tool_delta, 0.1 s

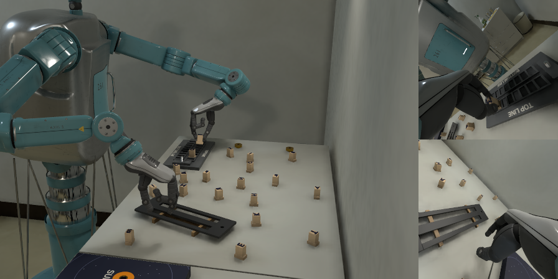R -115 482 931, 0 100 0, 99 0 -15, 19, tips 15 24 124, 15 71 126, 7 44 74. L -32 480 1452, -11 98 -19, 99 12 7, 5, tips 15 -33 124, 16 -61 125, 7 -45 62. Base. Camera 564, 0 32 95, 100 0 0

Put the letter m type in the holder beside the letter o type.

R499500500501500501501t500500500i500500500m500500500 L500484504507501526495t501488496i502512496m500500500 B500500500
